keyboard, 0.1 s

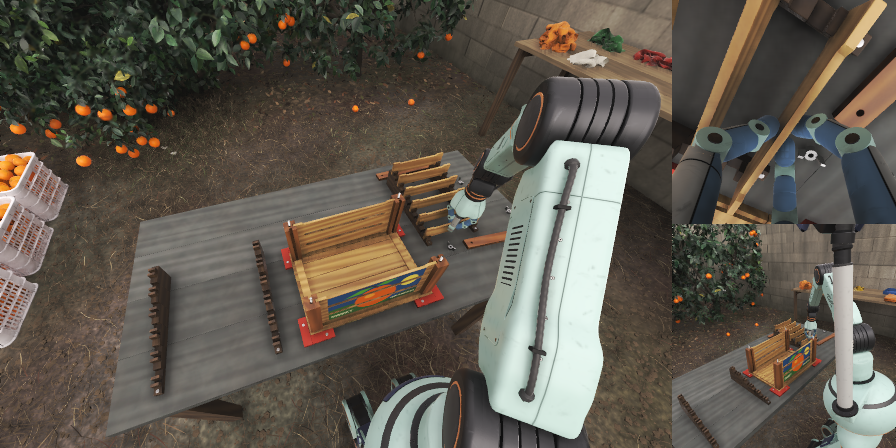R 383 671 524, -2 100 7, 32 7 -95, 10, tips 0 -13 148, 12 7 147, -11 7 148. Base. Head -18 52. Camera 721, 0 79 62, 100 0 0

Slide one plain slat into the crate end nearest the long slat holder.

> x7 index -3 -1 0 middle -3 3 0
